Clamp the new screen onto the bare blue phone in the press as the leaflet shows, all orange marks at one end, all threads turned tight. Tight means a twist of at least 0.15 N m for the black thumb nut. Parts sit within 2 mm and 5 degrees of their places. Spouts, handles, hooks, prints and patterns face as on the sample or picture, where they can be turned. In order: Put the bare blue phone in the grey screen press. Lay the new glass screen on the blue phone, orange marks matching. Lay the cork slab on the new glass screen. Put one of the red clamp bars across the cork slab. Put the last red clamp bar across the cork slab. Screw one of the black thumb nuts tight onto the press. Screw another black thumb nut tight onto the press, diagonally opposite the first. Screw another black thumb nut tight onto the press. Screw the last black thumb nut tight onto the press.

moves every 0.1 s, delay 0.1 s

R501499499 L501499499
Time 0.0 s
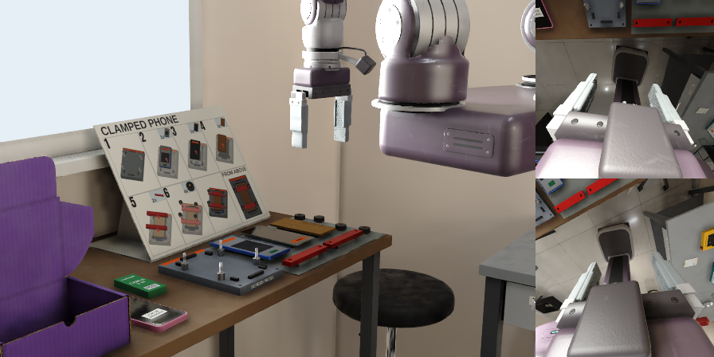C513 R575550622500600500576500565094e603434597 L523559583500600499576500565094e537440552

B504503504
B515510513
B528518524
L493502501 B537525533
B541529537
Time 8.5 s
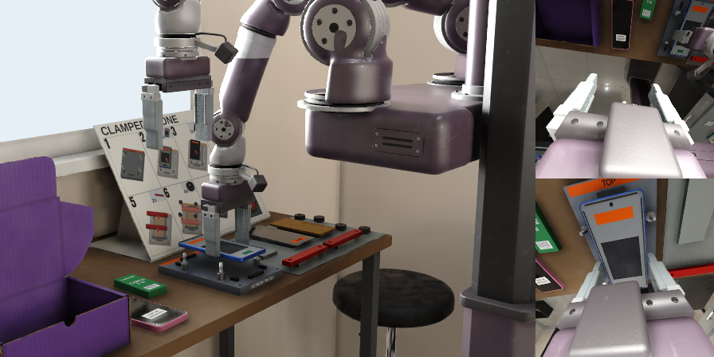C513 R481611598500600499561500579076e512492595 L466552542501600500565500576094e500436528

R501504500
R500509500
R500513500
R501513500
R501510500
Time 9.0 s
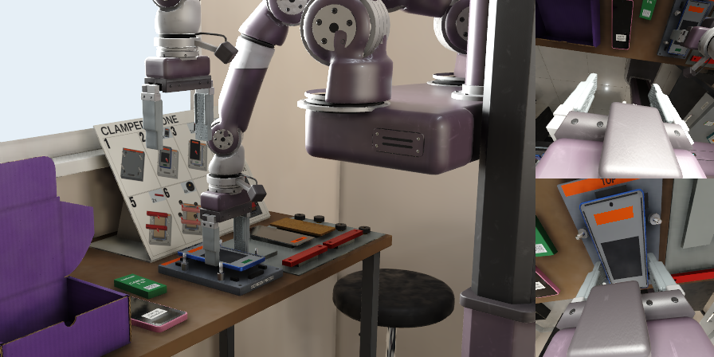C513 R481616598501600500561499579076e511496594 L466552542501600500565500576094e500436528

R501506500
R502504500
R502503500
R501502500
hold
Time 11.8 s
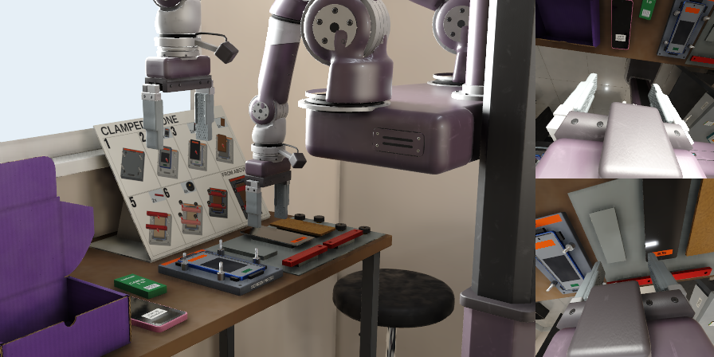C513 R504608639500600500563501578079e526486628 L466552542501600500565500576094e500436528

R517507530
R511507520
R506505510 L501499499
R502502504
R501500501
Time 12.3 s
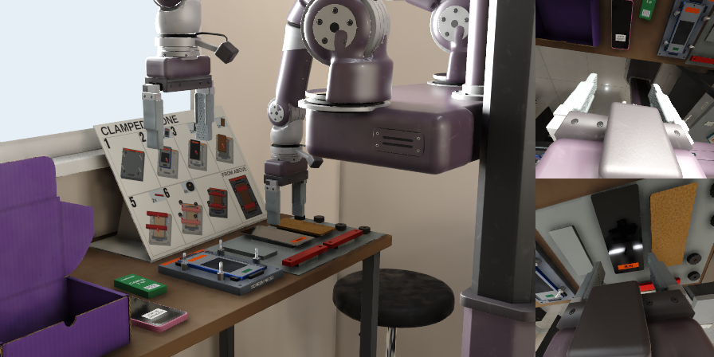C513 R511611651500600500563500578079e530489635 L466552542501600500565500576094e500435528

hold
hold
hold
hold
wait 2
R499503502
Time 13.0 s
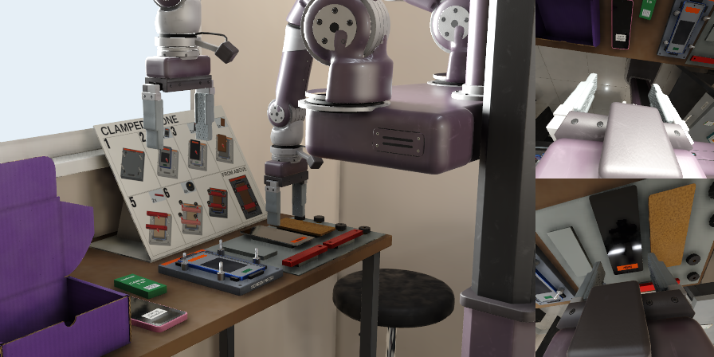C513 R512612651501600501563499577079e530489635 L466552542501600500565500576094e500435528

R496507504500500501500
R496514504
R498519502
R499516501
R500510500
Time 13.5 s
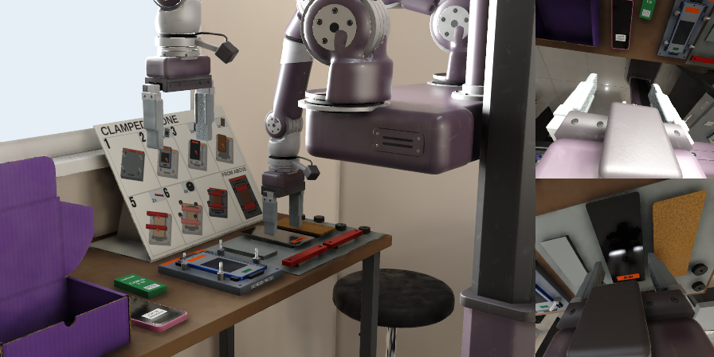C513 R510619653500600500563500577079e529497636 L466552542501600500565500576094e500435528

R501507499
R501504500
hold
hold
R500499499500500500488
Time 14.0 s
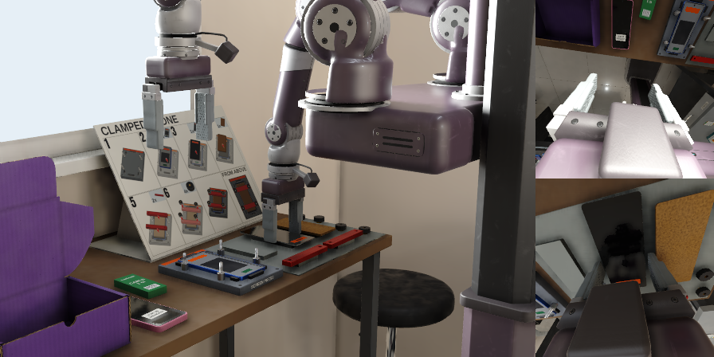C513 R510622653500600500563500577079e529499637 L466552542501600500565500576094e500435528

hold
hold
R501499500
R501499500500500500493
hold
R501499500500500500504
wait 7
R501495499
R501489499
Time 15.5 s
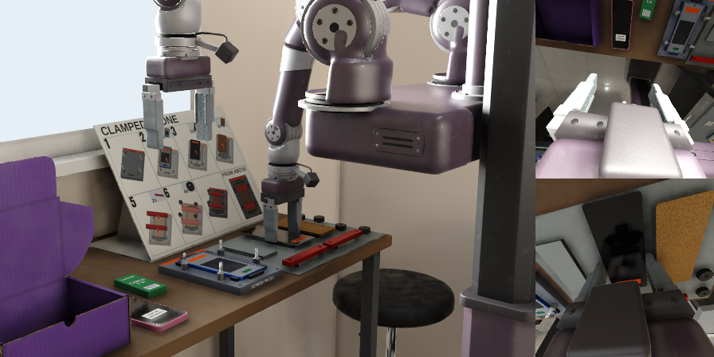C513 R510622653500600500563500577072e528499636 L466552542501600500565500576094e500435528

R501480499
R499472498499498500500
R496474493499488500500
R492480486500476500500
R488489479500463500500
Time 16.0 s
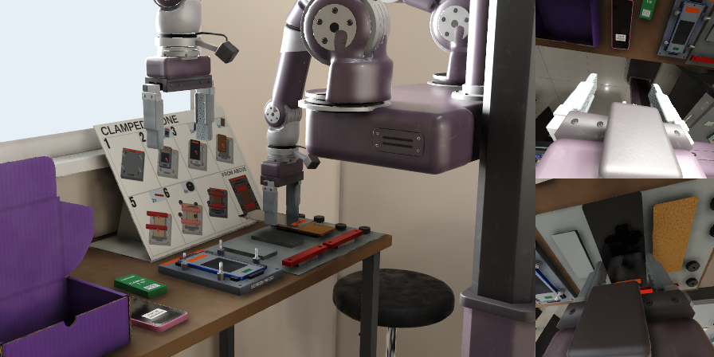C513 R509611652500600500557500582072e529489635 L466552542501600499565500576094e500435528

R483496473500453500500
R482499470500449500500
R482500470499448500500
R482500471499448500500
R482499471499448501500
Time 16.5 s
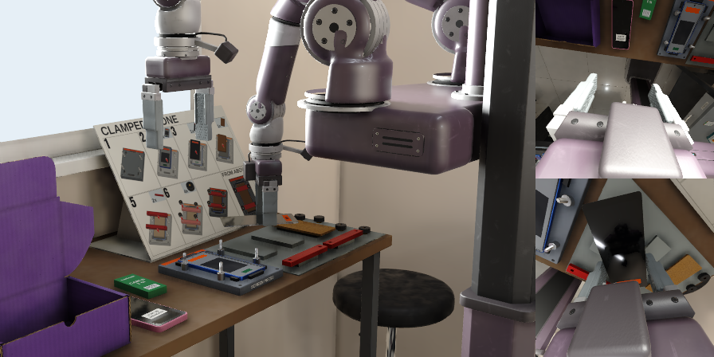C513 R499608638501600500473500596072e523487624 L466552542501600499565500576094e500435528

R482499470499449501500
R482499470500448501500
R482499470500447501500
R481499470499446500500e488503478 Le500500500
R481499470499446500500
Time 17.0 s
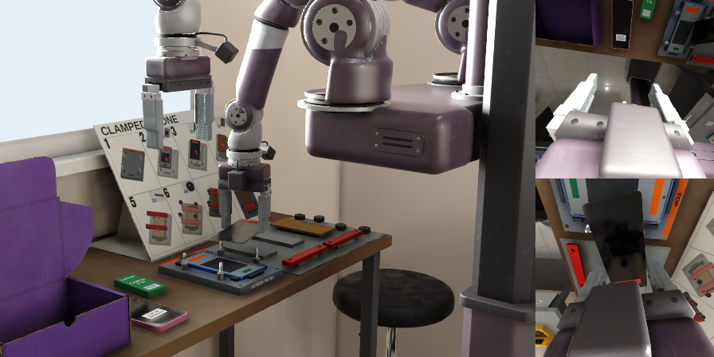C513 R487608620501600500402501518072e515489609 L466552542501600499565500576094e500435528

R482500471499448501500
R483499473499451501500
R486500475500456501500
R489504481500466501500
R492509487499476501500
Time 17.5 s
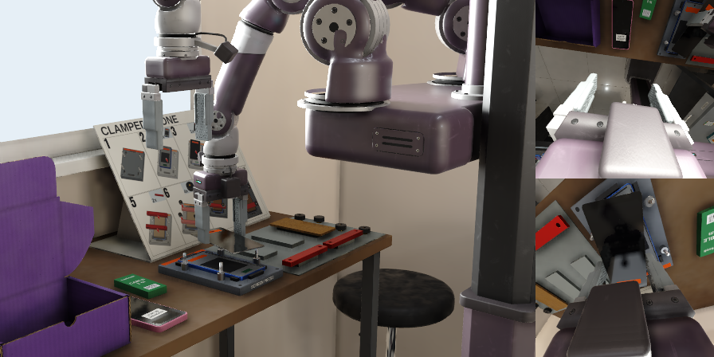C513 R477609606501600501422501437072e512492600 L466552542501600500565500576094e500436528

R496512494499487500500
R500513498
R502511500500499501500
R502507500500500501500
R502504500
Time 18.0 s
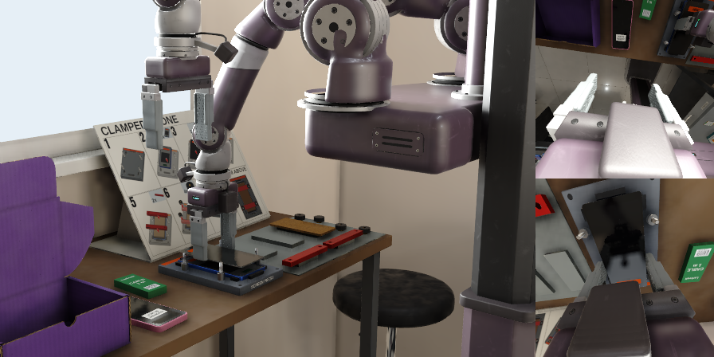C513 R475615602501600500439500420072e511499597 L466552542501600500565500576094e500436528

hold
hold
hold
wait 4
R500499501
R500500501
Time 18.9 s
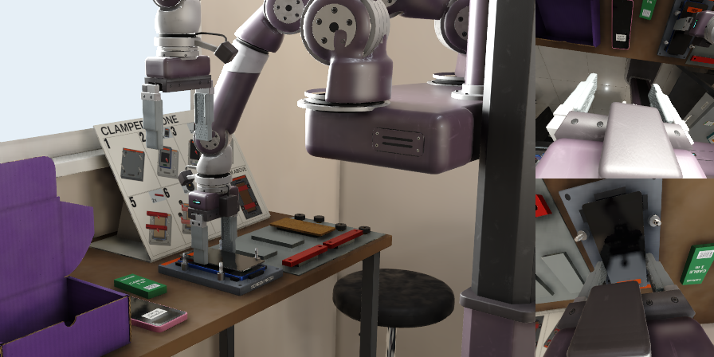C513 R475616602500600500439500421072e510500597 L466552542501600500565500576094e500436528

R501501501
R501502500
R501503500
R501503500
R501502500
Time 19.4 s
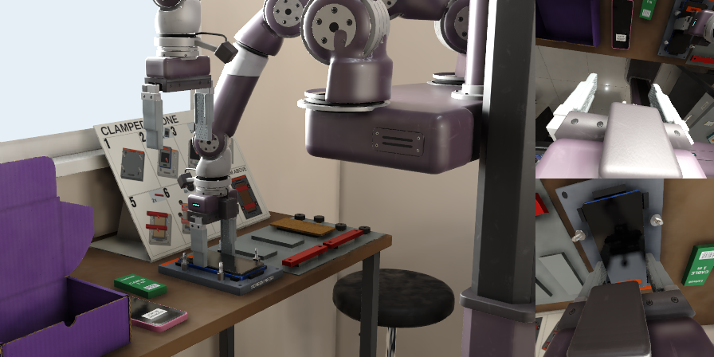C513 R474618603501600500439500421072e510501597 L466552542501600500565500576094e500436528

hold
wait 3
R502499501
hold
hold
hold
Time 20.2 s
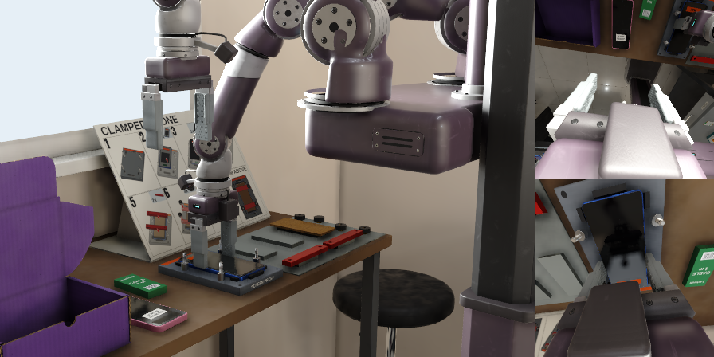C513 R475619603500600500439500421072e510502598 L466552542501600500565500576094e500436528

R501499500500500501511
hold
hold
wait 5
R501494500
R501488500
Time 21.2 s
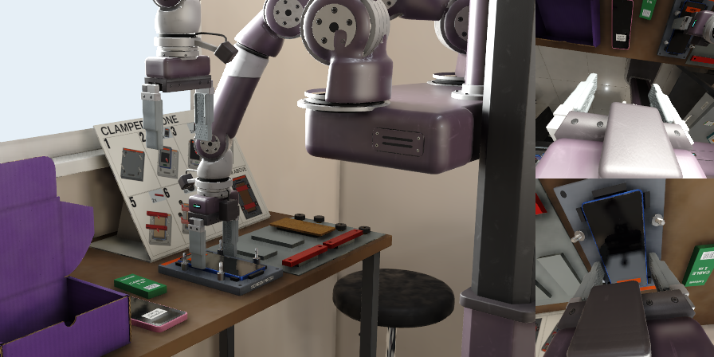C513 R475618603500600500439500421083e510501598 L466552542501600500565500576094e500436528

R501480500
R502475500500501500496
R504478504500506500500
R509487510500513499500
R517494522500528499500
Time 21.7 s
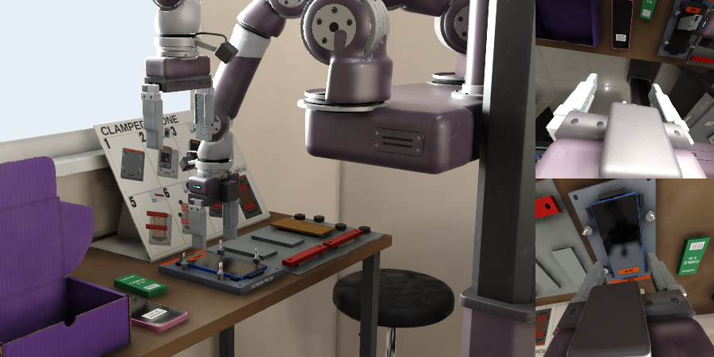C513 R475609603499600500436500423079e512492598 L466552542501600500565500576094e500436528

R524498533500543500500
R528499537500550500500
R530499539500552499500
R530499540501554499500
R531499540501555500500
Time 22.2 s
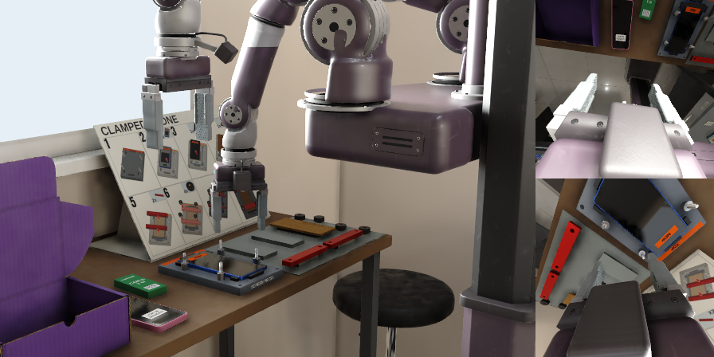C513 R488607620500600499400500491079e516487611 L466552542501600500565500576094e500436528

R530499540501555500500
R531500540500555499500
R531499541500555499500
R531499541500555499500
R530500539501554500500
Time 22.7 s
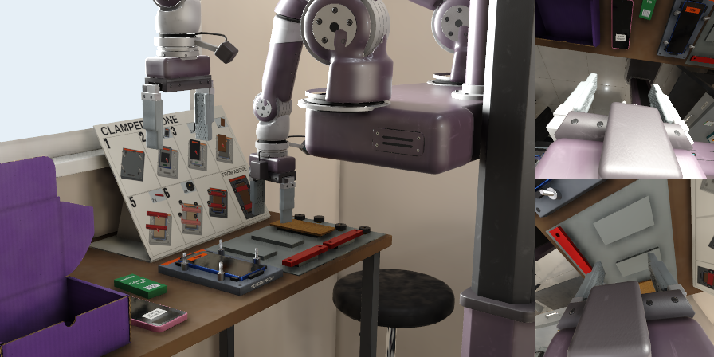C513 R505607642500600499444500583079e526485628 L466552542501600500565500576094e500436528

R529500539501553500500
R527499538501551499500
R526500536500548499500
R521503528500538500500
R515506519501526500500
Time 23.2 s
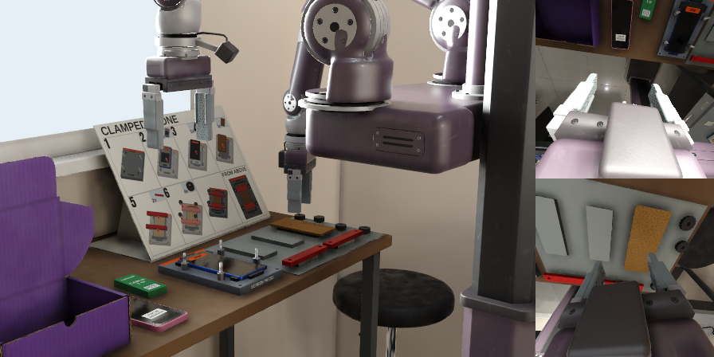C513 R522608664500600499545501589079e540487645 L466552542501600500565500576094e500436528

R508507510501514499500
R503506503
R501504501501501500500
hold
R501500499
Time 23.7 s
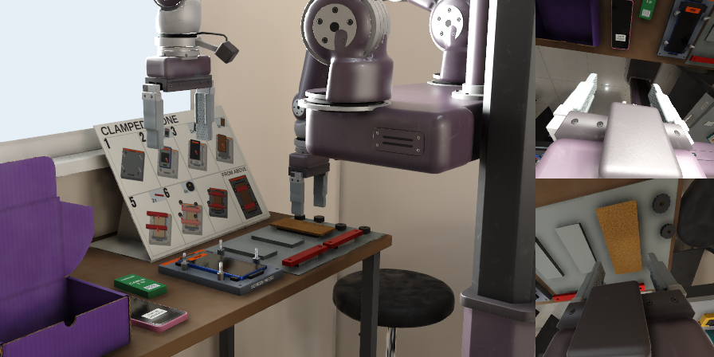C513 R525611668500600500561500579079e541490647 L466552542501600500565500576094e500436528

hold
hold
R500499499
hold
R500499499
R500499499
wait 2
R498503501
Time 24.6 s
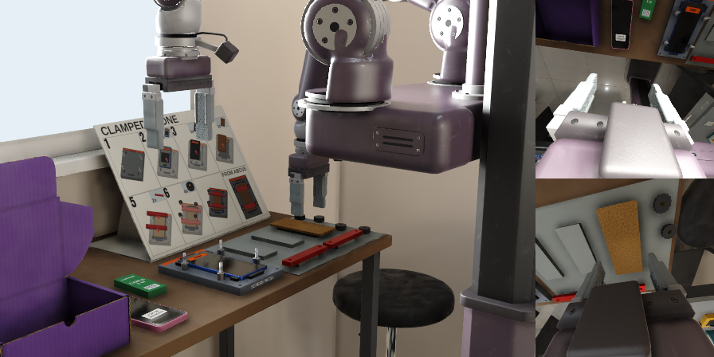C513 R525611668500600500561500579079e541489647 L466552542501600499565500576094e500436528

R496508503
R497514503
R498518502
R499516501
R500511500
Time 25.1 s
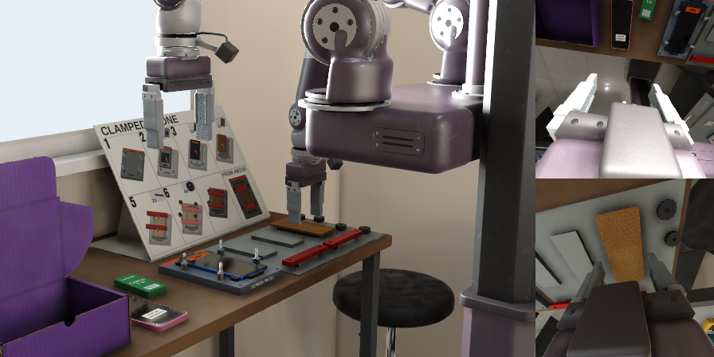C513 R523618670500600500561500579079e540498648 L466552542501600500565500576094e500436528

R500506499
R501503499
hold
hold
R500500500500500500483
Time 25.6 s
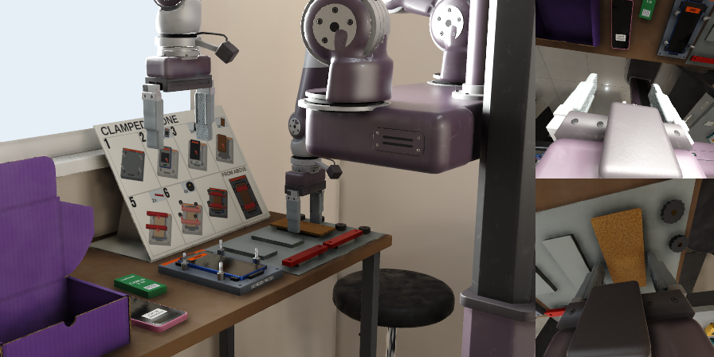C513 R523621670500600500561500579079e539500648 L466552542501600500565500576094e500435528

hold
R501499499
R501499499500500500494
hold
hold
R501494499
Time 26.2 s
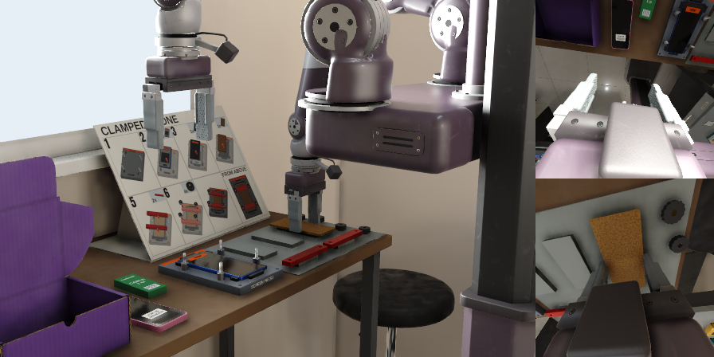C513 R523621670500600500561500579065e539500648 L466552542501600499565500576094e500436528

R501488499
R500479498
R498473495
R491474484
R483480470
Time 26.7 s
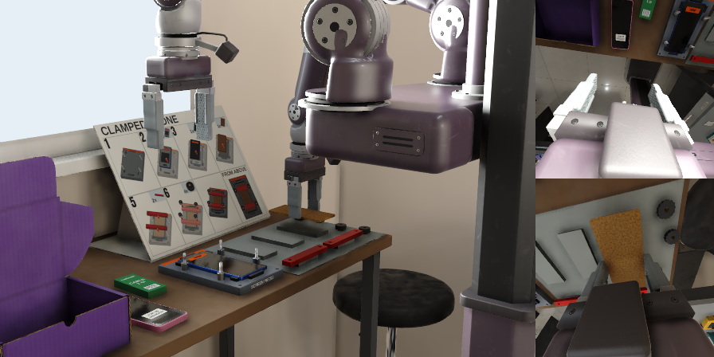C513 R522612668500600501561499579065e540492646 L466552542501600499565500576094e500435528

R475490456
R468497445
R466499441
R466499440499500501500
R466500439
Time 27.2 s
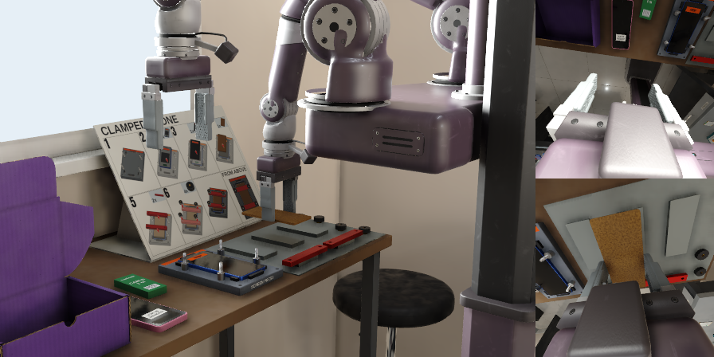C513 R503608638500600501561499579065e524486625 L466552542501600499565500576094e500436528

R465500438
R467500441
R469500445
R473500453
R479501462
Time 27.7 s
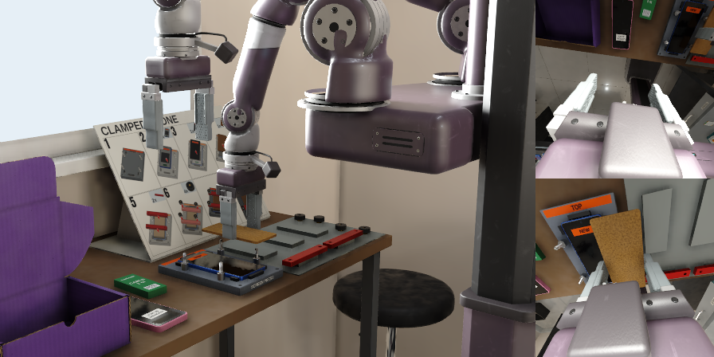C513 R486608611500600501561499579065e516487605 L466552542501600499565500576094e500436528

R484505472
R491509482
R495512490
R498513496
R500511499
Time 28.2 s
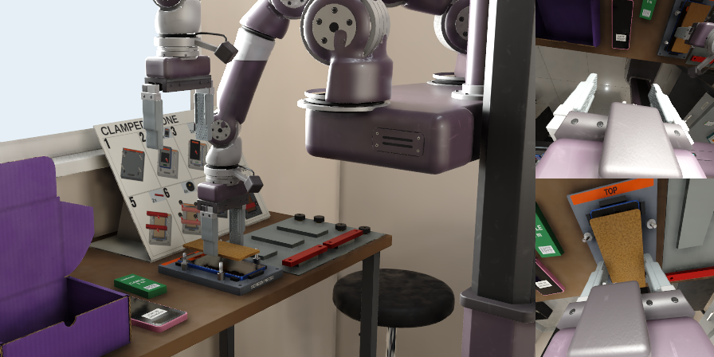C513 R479613599500600500561500579065e512493595 L466552542501600500565500576094e500436528

R501507499
R501504500
hold
hold
R501499500
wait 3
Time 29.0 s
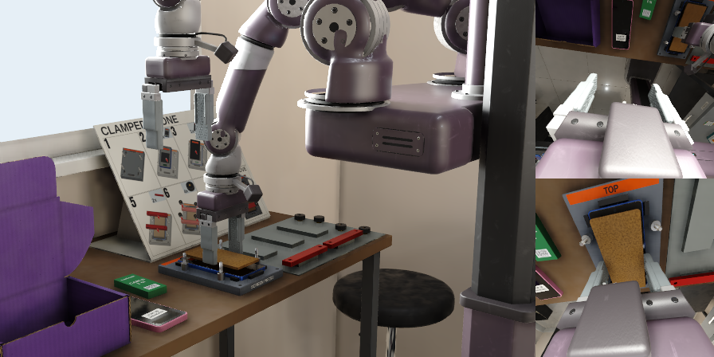C513 R479616599500600500561500579065e512497595 L466552542501600500565500576094e500436528

hold
R502499501
hold
hold
R502499500
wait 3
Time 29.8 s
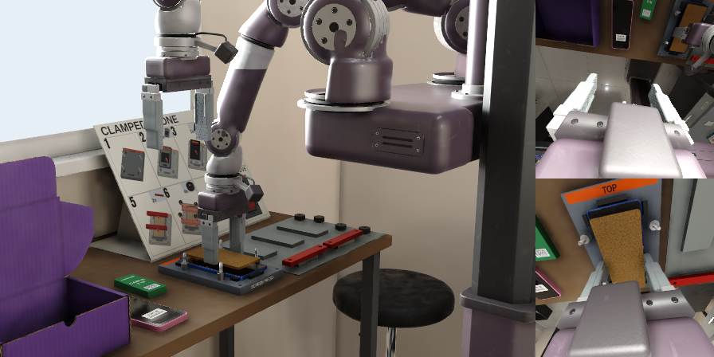C513 R479616599500600500561500579065e512497595 L466552542501600500565500576094e500436528

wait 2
R501500500
hold
R501500500
R501501500
R502502500
R502503500
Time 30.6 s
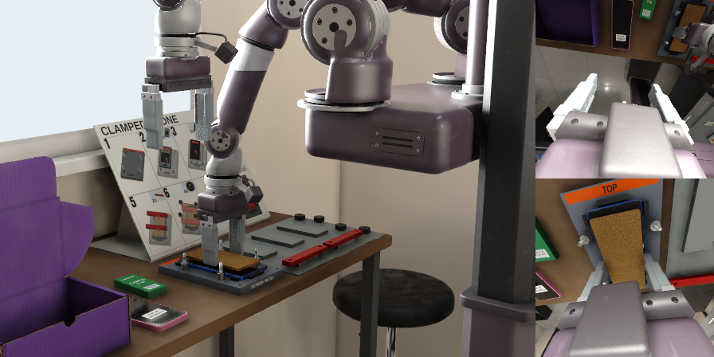C513 R479617599500600500561500579065e512498595 L466552542501600500565500576094e500436528

R501503500
R501502500
R501501500
hold
hold
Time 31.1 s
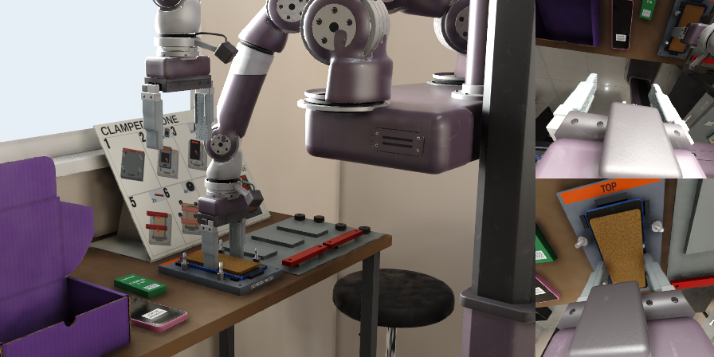C513 R479618599500600500561500579065e511499595 L466552542501600500565500576094e500436528

R502499500500500500511
hold
R501499500
hold
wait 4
R501494500
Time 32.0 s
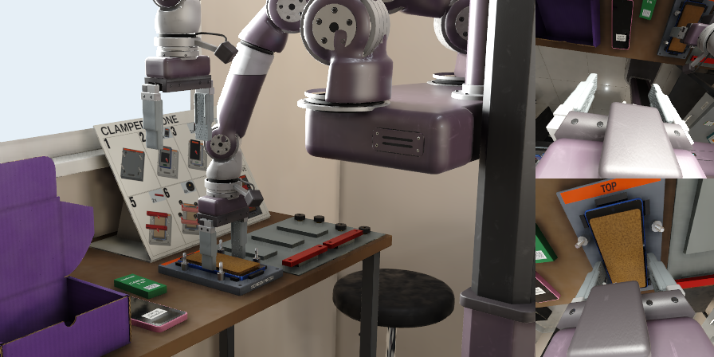C513 R479618599500600500561500579076e511499595 L466552542501600500565500576094e500436528

R501488500
R501480500
R503474501500498500464
R509479504500491500500
R517489508500482500500
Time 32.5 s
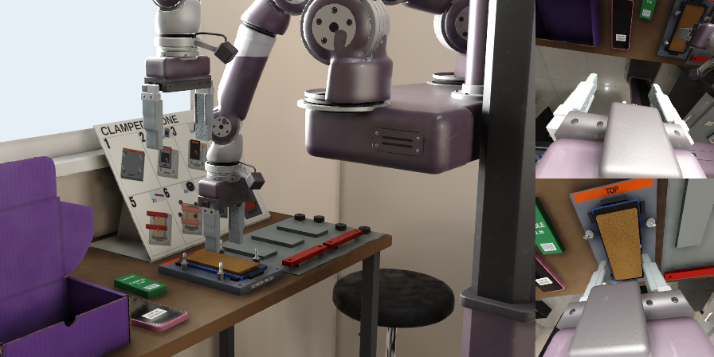C513 R480609599499600500559500581044e513492595 L466552542501600500565500576094e500436528

R530495515500468500500e504485512 Le501500500
R542498521500454500500
R548499523500448499500
R550499523501446499500
R549499522501446500500
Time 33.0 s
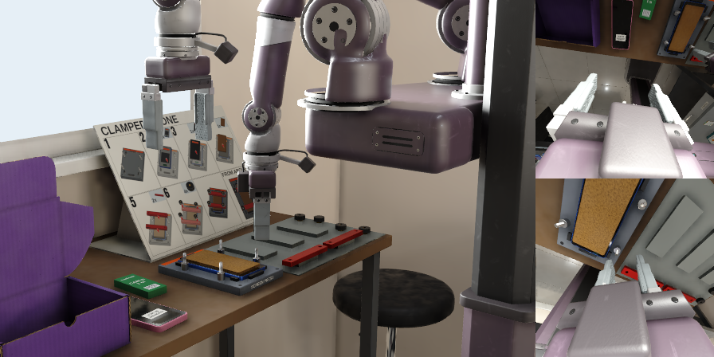C513 R503607610500600500476500597040e518482605 L466552542501600500565500576094e500436528

R545500520500450500500e509495525 Le501500500
R535503516500461499500e508501521
R524505513501472499500e507505516 Le499500501
R514506508501484499500e503507508
R506507502500493500500e499507503
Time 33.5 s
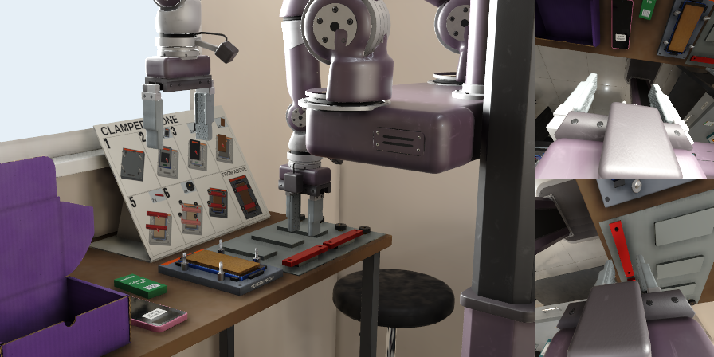C513 R519609617500600500423500564040e522482615 L466552542501600500565500576094e500436528

R503505500500498500500e498506501
R502502500e499502500
Re499501500 Le498499501
hold
hold
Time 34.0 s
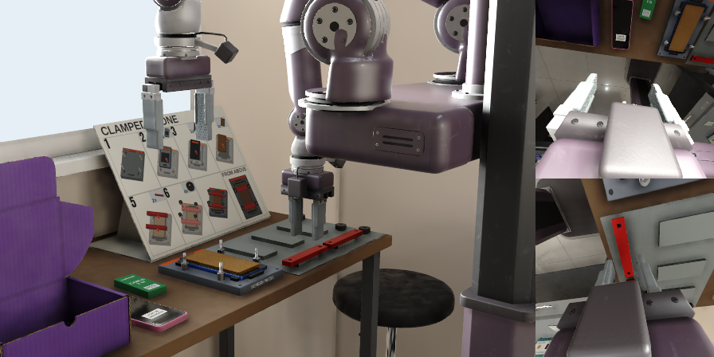C513 R520611617500600500421500561040e522484616 L466552542501600500565500576094e500436528

hold
R500503499
R500507498
R501514498
R501518499
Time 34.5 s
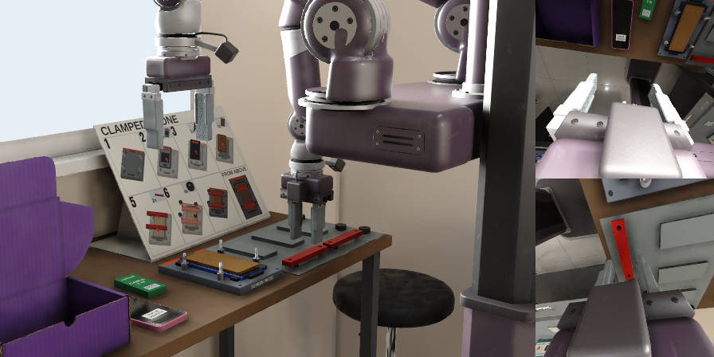C513 R520614617500600500421500561040e521486616 L466552542501600500565500576094e500436528

R500516500
R501511500
R501506500
R501503500
R501501500
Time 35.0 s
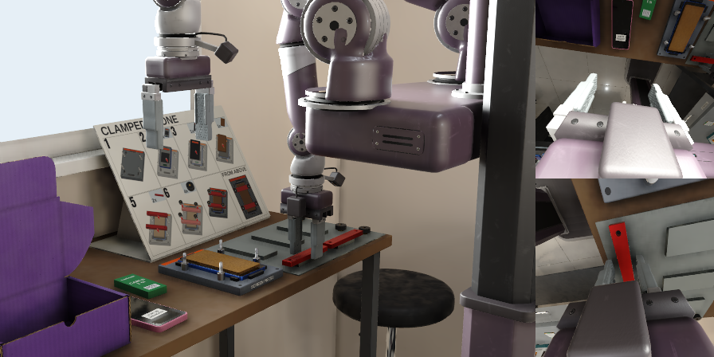C513 R520621617500600500421500561040e520494616 L466552542501600500565500576094e500436528

hold
R501500500500500500475
hold
hold
R501499499
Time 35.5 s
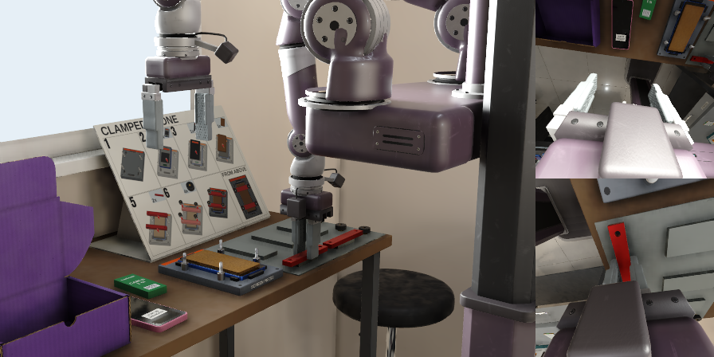C513 R520621617500600500421500561022e520494616 L466552542501600500565500576094e500436528

hold
hold
R501499500500500500490
hold
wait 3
R501494500501500501500
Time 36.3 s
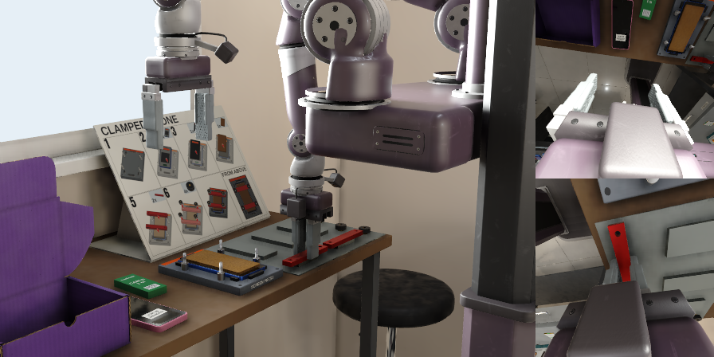C513 R520621617500600500421500561021e520494616 L466552542501600500565500576094e500436528

R501488500
R499479499
R496472498
R486474497
R476480495
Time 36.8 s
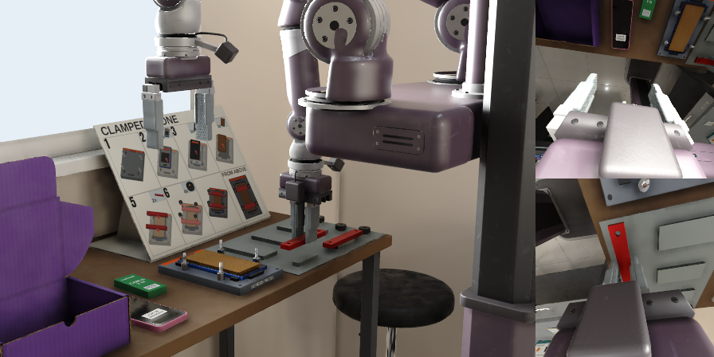C513 R518611616499600501421499561021e521486614 L466552542501600500565500576094e500436528

R467486492499500500500
R452492489
R440497488e482508481 Le501500500
R437499487
R442501486
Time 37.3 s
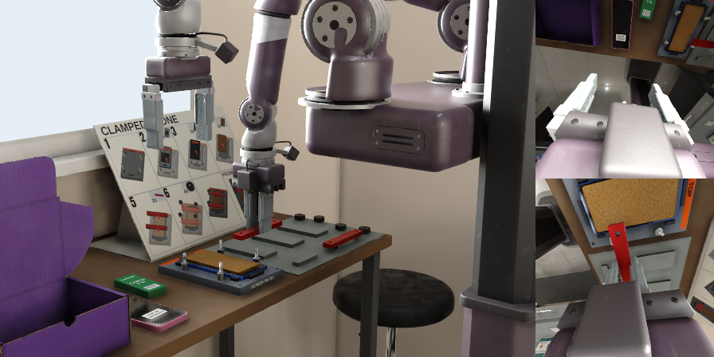C513 R492606612501600500421500561021e515482607 L466552542501600499565500576094e500436528

R451504488
R462506491
R475507494
R486506497
R494504499
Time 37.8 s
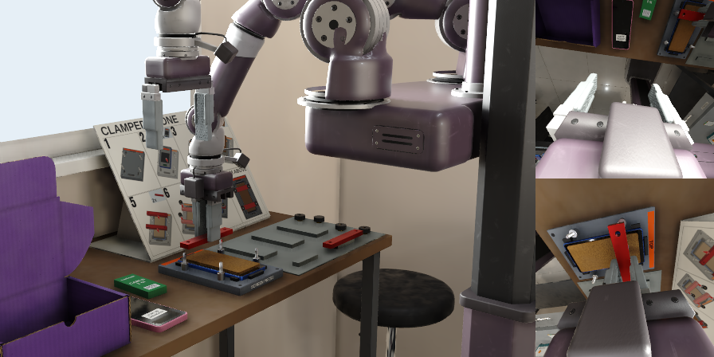C513 R470609608500600501421500561021e510494600 L466552542501600500565500576094e500436528

R498501499
R500500500
hold
R502499500
hold
hold
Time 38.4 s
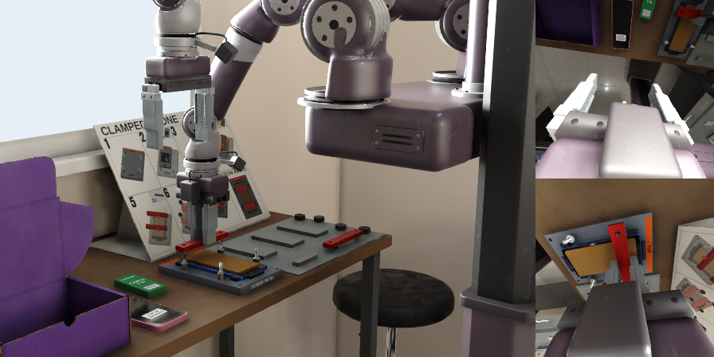C513 R469610607500600500421499561021e509496600 L466552542501600500565500576094e500436528

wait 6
R501500501
R501501501
R502502501
R502504500
R501505500
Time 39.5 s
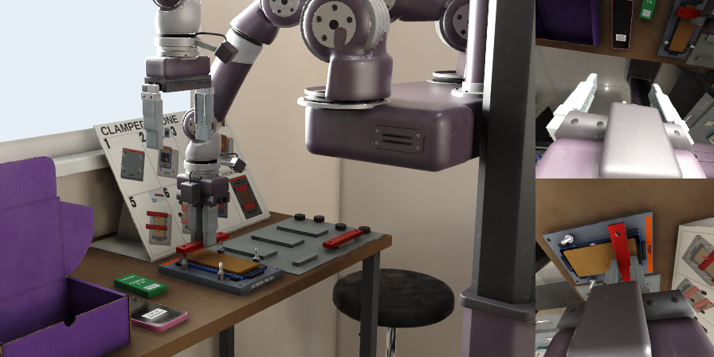C513 R469611608500600500421500561021e509497600 L466552542501600500565500576094e500436528

R501504500
R501503500
R501504500
R502504500
R502504500
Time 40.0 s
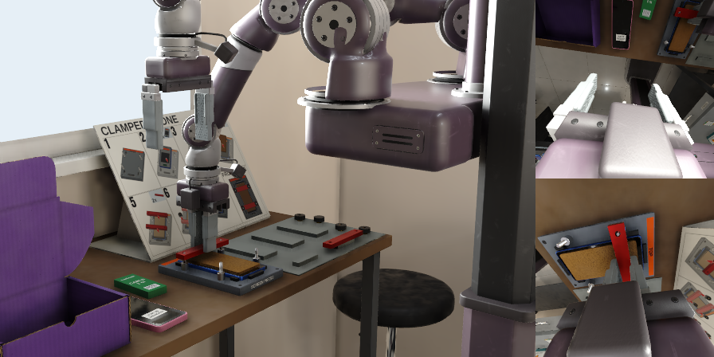C513 R469614608500600500421500561021e509500600 L466552542501600500565500576094e500436528

R501504500
R501504500
R501503500
hold
hold
